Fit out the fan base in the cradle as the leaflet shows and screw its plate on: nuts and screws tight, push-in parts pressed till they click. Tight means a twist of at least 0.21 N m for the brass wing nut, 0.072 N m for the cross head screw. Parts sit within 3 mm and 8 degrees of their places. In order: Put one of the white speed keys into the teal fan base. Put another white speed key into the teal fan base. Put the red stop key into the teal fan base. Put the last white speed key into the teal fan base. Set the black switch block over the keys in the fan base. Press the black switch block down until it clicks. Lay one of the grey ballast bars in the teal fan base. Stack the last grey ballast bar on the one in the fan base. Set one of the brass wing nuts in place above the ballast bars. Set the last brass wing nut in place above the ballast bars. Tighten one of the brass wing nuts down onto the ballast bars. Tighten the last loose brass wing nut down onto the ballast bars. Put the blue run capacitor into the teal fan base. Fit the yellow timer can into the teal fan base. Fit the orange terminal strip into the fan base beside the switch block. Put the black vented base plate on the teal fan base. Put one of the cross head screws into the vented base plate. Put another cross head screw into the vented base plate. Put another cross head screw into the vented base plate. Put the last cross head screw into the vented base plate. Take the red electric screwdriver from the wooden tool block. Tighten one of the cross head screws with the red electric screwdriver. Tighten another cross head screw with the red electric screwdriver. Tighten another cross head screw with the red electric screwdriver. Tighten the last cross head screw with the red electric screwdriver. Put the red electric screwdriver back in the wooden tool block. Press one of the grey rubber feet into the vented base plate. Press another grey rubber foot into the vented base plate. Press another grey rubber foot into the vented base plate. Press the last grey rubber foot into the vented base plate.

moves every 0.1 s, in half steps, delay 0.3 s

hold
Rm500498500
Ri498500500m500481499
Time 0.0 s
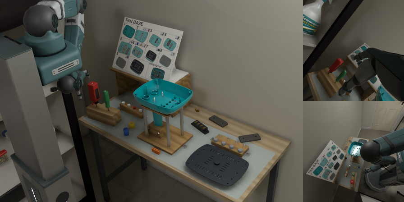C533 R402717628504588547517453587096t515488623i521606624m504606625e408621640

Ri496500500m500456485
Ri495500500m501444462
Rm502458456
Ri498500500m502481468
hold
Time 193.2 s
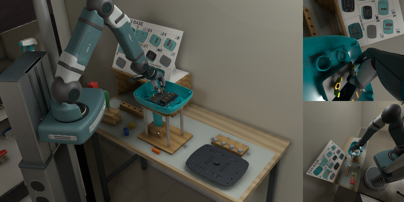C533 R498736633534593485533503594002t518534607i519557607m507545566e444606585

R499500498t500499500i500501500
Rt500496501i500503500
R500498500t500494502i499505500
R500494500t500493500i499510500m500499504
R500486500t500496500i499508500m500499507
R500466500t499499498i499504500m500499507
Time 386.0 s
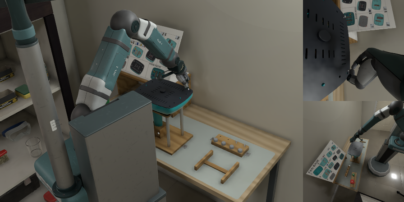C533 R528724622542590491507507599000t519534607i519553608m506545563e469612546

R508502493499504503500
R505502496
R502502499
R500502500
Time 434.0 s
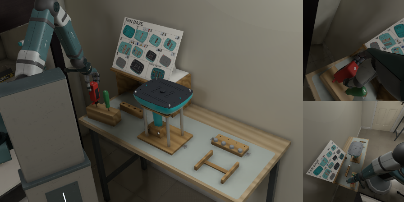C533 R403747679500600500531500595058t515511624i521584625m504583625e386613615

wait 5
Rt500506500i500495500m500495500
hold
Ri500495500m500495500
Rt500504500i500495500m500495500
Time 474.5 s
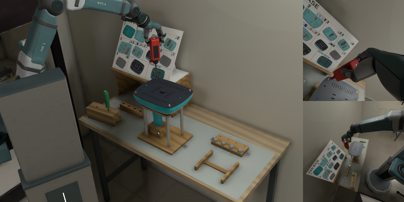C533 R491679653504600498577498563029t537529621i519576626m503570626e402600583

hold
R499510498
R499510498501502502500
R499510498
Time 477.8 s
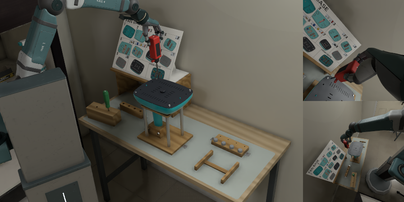C533 R490677654507599492570501571036t521523624i520574626m503574626e401600583

R584488429501522504500t501532489m501488497
R585492426503524501500
R584490424503524501500
R585490422503522501500
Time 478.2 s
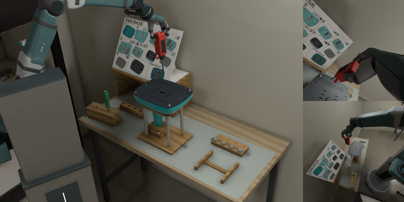C533 R501670645505600493578501563036t521523624i520574626m503574626e406602581

R586500423503520501500
R579510428503520501500
R553530449502514499500
R526542473
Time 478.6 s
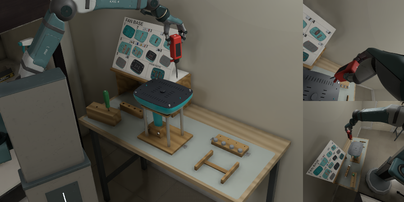C533 R519668629502600494587501549036t522523624i520574626m503574626e416607579

R507532491
R500510496500500500500
hold
R499496498
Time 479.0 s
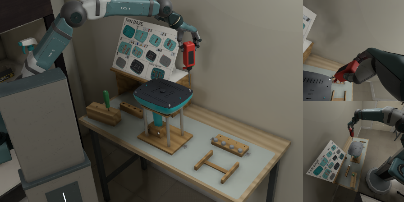C533 R529674621501600495591501541036t522523624i520574626m503574626e421611578

hold
hold
hold
R499498498499500498500
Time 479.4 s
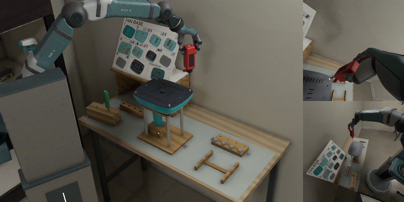C533 R529676620501600495591501541036t522523624i520574626m503574626e421611578

R499500498499498498500
R499502498t501533488
R499502498
R500504500
R500504500
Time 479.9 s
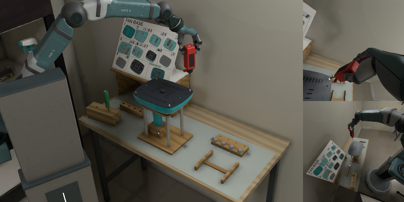C533 R529676620502600494591500542036t522523624i520574626m503574626e421611577

R498504501t499532489i500479495m501489497
R497504499
hold
hold
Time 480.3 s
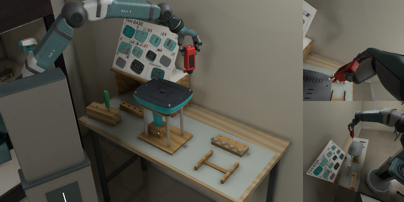C533 R529677620502600494591500542035t524524624i520574626m503574626e421611578

hold
R500506500
R500512500
R500516500
R500518500
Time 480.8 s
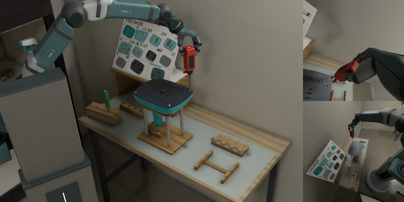C533 R529678620502600494591500542035t524524624i521574626m504574627e421611577

hold
hold
hold
hold
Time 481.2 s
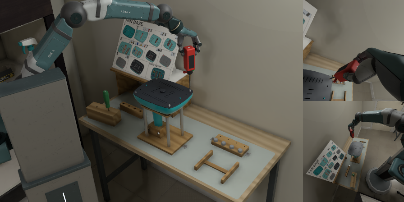C533 R529678620503600495591499542035t524524624i521574626m504574627e421611578

Rt498532489
Rt506531489i500483496
Rt508530489i500485497
Rt509530489
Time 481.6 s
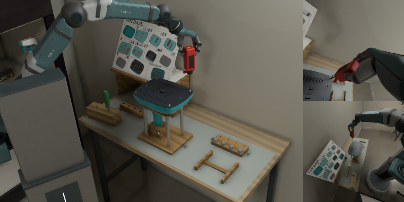C533 R529678620503600495591500542035t524524624i521574626m504574627e421611578

Rt503527490m500492498
Rt495525491m500494498
Rt487523493m500496499
hold
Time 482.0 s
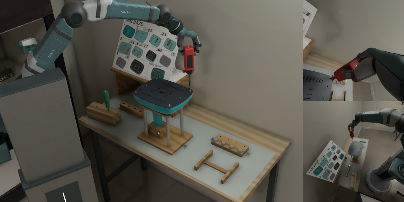C533 R529679620503600495591499542030t537528622i520576626m504570626e421611578

hold
hold
hold
hold
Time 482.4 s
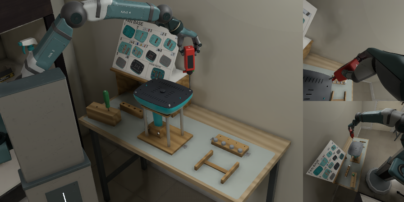C533 R529679620503600495591499542033t531527623i520577626m503573626e421611578

hold
Rt500524492
Ri500486498
hold
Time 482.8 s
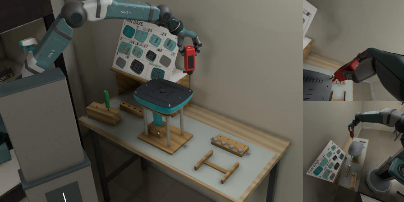C533 R529679620503600495591499542033t529527623i520577626m503574626e421611578

Rt497523492
R501512497501502502500t495522493
Rt493521493
R499510498
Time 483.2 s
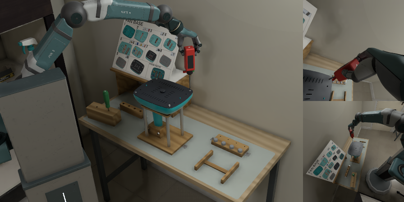C533 R529679620503600495591499542032t533528623i520578626m503573626e421611578

R499510498
hold
hold
R499510498499502503500
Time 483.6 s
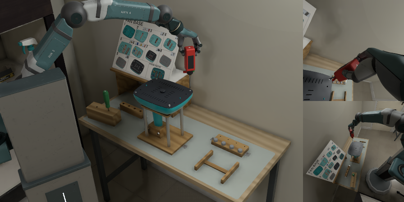C533 R529679620503600495591499541033t531528623i520578626m503574626e421611577

hold
R499510498501502502500
R499510498
hold
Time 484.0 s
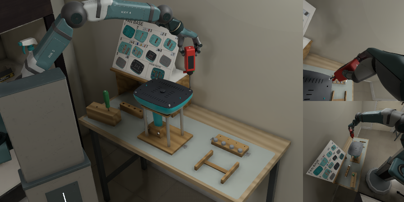C533 R529679620503600495591499541033t530528623i520578626m503574626e421611577

R499510498
hold
R499510498499502503500
hold
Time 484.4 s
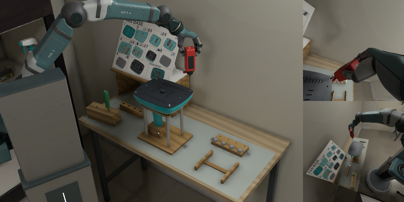C533 R529679620503600496592499540033t530528623i520578626m503574626e421611577

hold
R499508498501502502500
hold
hold
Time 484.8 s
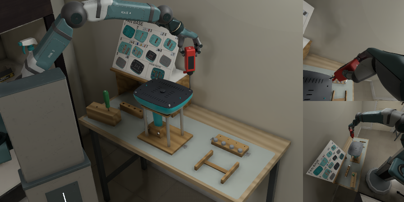C533 R529679619502600496592499539033t530528623i520578626m503574626e421611577

R500508500
hold
R499508498
R499508498501502502500
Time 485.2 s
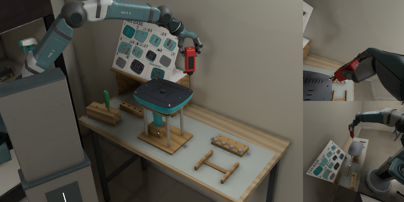C533 R529679619502600497592499539033t530528623i520578626m503574627e421611577

hold
R501508497
hold
R500508496501502502500
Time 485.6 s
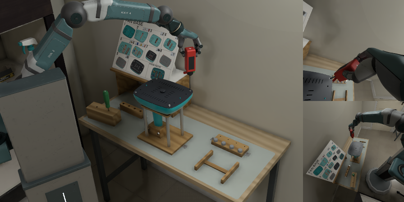C533 R529679619502600497593499538034t528527623i520578626m503575627e421611577

hold
Rt513524491i499487498
R502500499500500500500i499489498
R504500499i499491499m499489498
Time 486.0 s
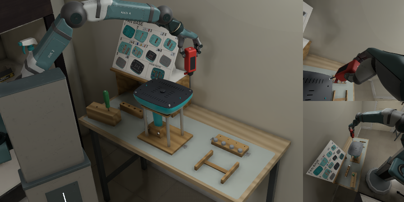C533 R529679619502600497593499538037t519525624i521576626m504578627e421611577

R505500496t518526491i499490499
Rt519526491
Ri499489498
R505500491498502501500t498509498i499490498m500492497
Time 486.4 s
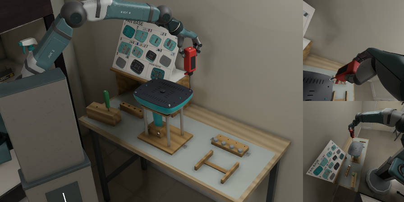C533 R529679620503600497592499539038t517523624i522575626m505578627e421611577

R504500494494496500500t499520495i499483496m500488496
R503498497492492501500t501531490i498477493m500485495
R501494497493490498500t504533489m500487496
R498492501495492498500i499479494
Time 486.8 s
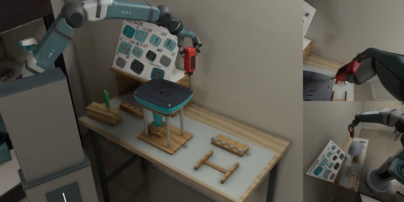C533 R529679621503600496591499541038t516522624i522574626m505577627e421611578

R495488504495492498500
R496486506497492497500
R496488501
R500490500
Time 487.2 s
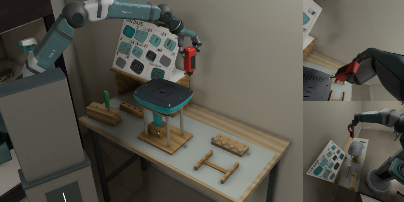C533 R529679621503600491588501547037t516522624i521573626m505576626e421612578

hold
R500496500500500500500
hold
hold
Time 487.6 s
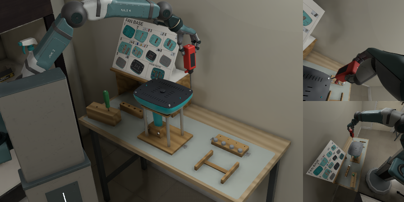C533 R528677622505599490587501550037t516522624i521573626m505575626e421611578

R492474490500502500500
R480456478501504502500
R459458450503510501500t504533489m500489497
R441476426504514500500
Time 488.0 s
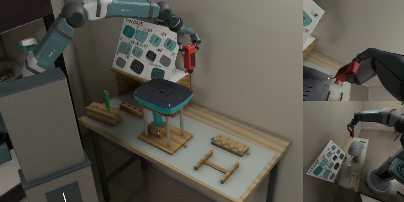C533 R528676622505599489587501550037t516522624i521573626m505575626e421611578

R430484414505518502500
R429488412503518503500
R431496411503518503500
R436508418503518503500
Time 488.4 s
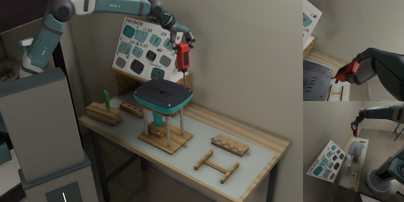C533 R519670610504600492591500542037t517522625i521573626m504575626e412603573

R456528442503514503500
R480544471
R496534489
R500512496
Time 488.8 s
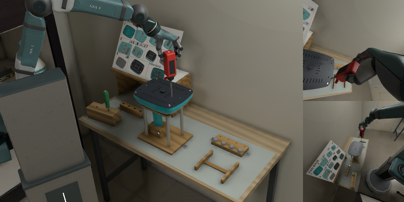C533 R504670594502600495595500530037t517522625i521573626m504575626e396594565

hold
hold
hold
hold
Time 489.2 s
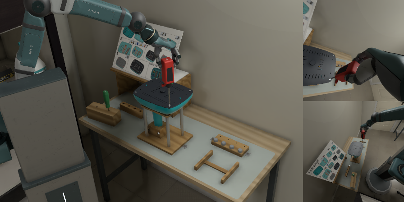C533 R503676591501600495596501529037t517522625i521573626m504575626e395594564

R499498498500500500500
hold
hold
hold
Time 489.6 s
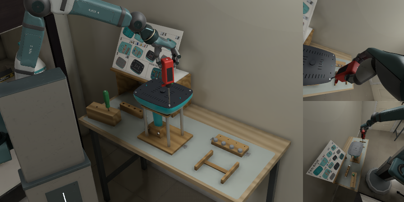C533 R503676591501600495596501529037t517522625i521573626m504575626e395594564

R499500503
R499502503
R498504501
R500504500
R500504500
